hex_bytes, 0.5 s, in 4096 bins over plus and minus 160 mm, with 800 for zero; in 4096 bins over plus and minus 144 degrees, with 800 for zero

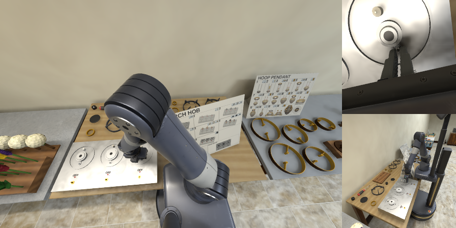R -181 698 189, 1 100 0, 100 -1 -5, 8. Base. Camera 778, 0 81 59, 100 0 0

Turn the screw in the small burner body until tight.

8067E58038037FE8D1E3C800800800
